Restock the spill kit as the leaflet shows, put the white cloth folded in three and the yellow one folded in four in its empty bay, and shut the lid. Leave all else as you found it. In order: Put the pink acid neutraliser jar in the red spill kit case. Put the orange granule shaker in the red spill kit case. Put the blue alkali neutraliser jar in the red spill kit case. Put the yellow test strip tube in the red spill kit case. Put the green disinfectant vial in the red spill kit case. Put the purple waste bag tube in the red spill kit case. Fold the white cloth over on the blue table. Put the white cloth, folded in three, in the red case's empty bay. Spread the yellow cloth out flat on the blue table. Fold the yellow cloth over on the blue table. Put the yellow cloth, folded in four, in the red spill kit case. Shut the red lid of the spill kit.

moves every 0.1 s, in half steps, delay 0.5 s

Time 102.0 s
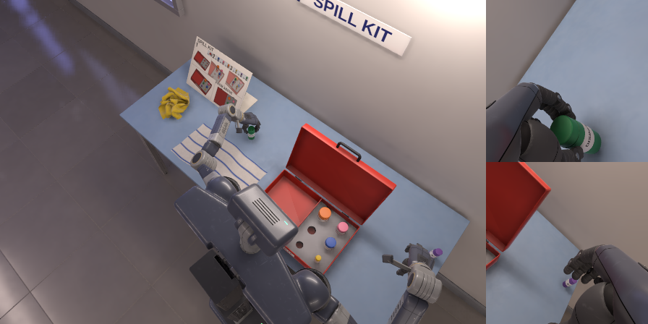C562 R621792303500600500557500582069t515504624i521589626m504589625r488590622l472592608e590792226 L493877492500600500405500470031t515477624i524431625m506433625r490460559l478459553e440824416

L546478405500508500500
L546480405498508499500e488518476
L546480403498508499500e491514481
L546480403500508500500e497514482
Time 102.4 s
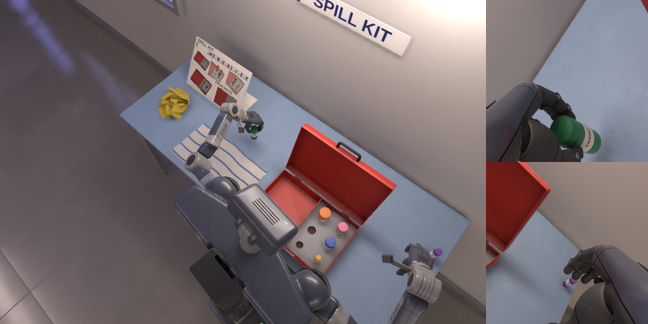C562 R621792303500600500557500582069t515504624i521589626m504589625r488590622l472592608e590792226 L498864482500600500404500473030t515477624i523431625m506433625r490459557l478458551e434823413

L546480405500508500500e501514488
L546480405498508499500e506512493
L546480405498508499500e509512496
L546482405500508500500e514510502
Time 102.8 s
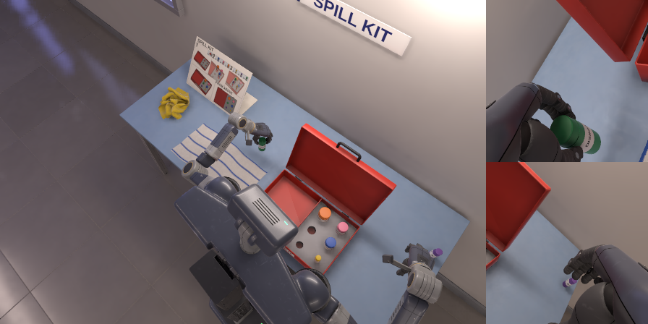C562 R621792303500600500557500582069t515504624i521589626m504589625r488590622l472592608e590792226 L508859461500600500402500479030t515477624i523431625m506433625r490457556l478458551e430828406

L546484405500506500500e519510505
L546486405498506499500e526510510
L546490405498506499500e532510513
L546492405500506500500e539510517
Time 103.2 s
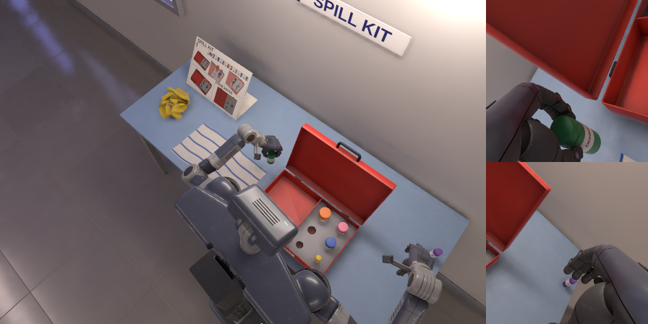C562 R621792303500600500557500582069t515504624i521589626m504589625r488590622l472592608e590792226 L518855439500600500401500484030t515477624i523431625m506433625r490457556l478458551e429831403

L548494405500506500500e548510520
L548498404e559510521
L548502404498502499500e567510519
L548504405501504498500e574512517
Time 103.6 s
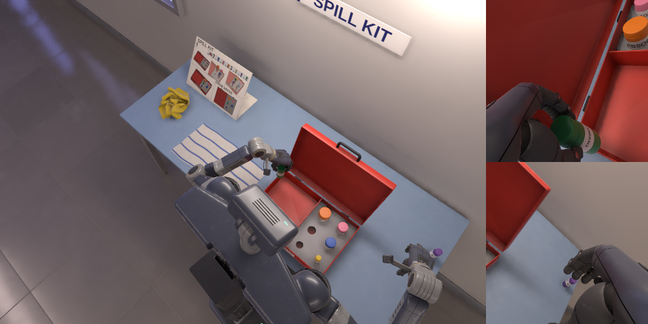C562 R621792303500600500557500582069t515504624i521589626m504589625r488590622l472592608e590792226 L529852418500600500401500489030t515477624i523431625m506433625r490457556l478458551e434834404

L548506405e584512511
L547508407e592510505
L550508406498502499500e596506498
L550508406e600504491
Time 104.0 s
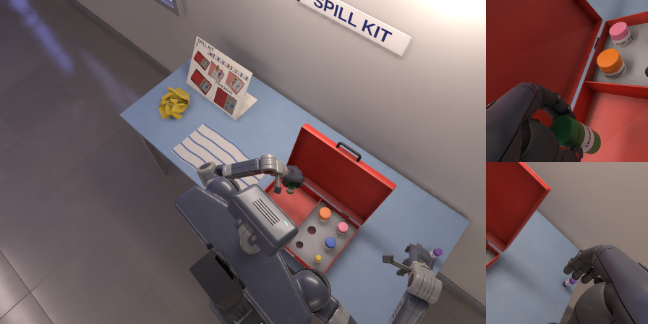C562 R621792303500600500557500582069t515504624i521589626m504589625r488590622l472592608e590792226 L540851397500600500400500493030t515477624i523431625m506433625r490457556l478458551e444836408

L548508405e602502485
L544508413501502498500
L525504447
L505500483
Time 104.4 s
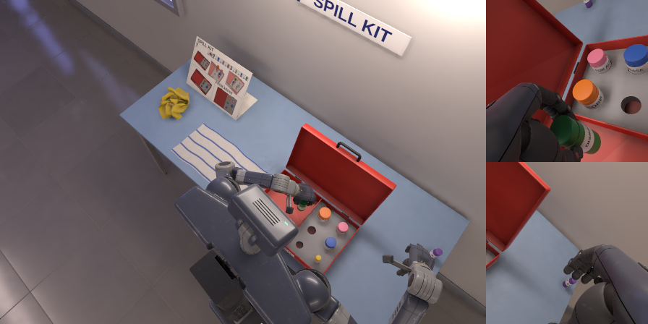C562 R621792302500600500557500582069t515504624i521589626m504589625r488590622l472592608e590792226 L551853376500600500400500494030t515477624i523431625m506433625r490457556l478458551e463838410

hold
hold
hold
hold
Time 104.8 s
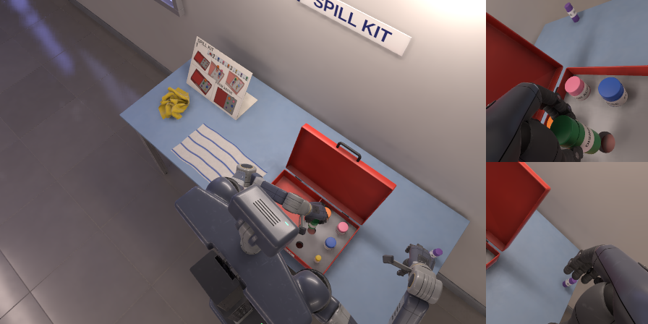C562 R621792302500600500557500582069t515504624i521589626m504589625r488590622l472592608e590792226 L562855356500600500400500496030t515477624i523431625m506433625r490457556l478458551e485839407

hold
L498498501
hold
hold
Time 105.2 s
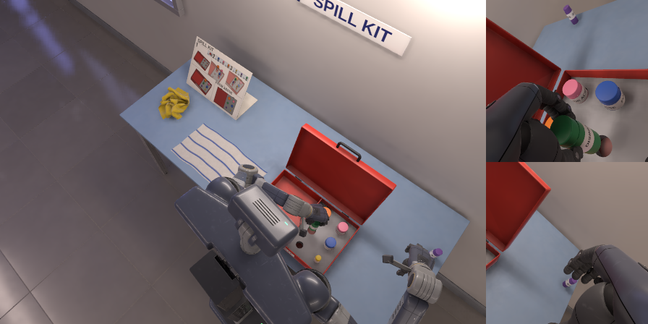C562 R621792303500600500557500582069t515504624i521589626m504589625r488590622l472592608e590792226 L562855356500600500400500496030t515477624i523431625m506433625r490457556l478458551e487839406

hold
hold
L498524499
L499546502
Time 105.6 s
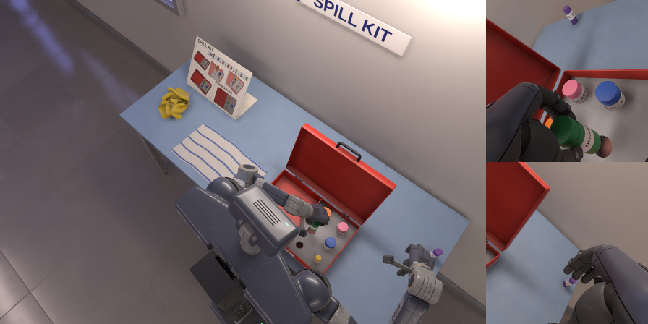C562 R621792302500600500557500582069t515504624i521589626m504589625r488590622l472592608e590792226 L562855356500600500400500496030t515477624i523431625m506433625r490457556l478458551e487839406

L498550501
L496546501
L498538499e480506496
L498530499e488502499
L498528501e487506496
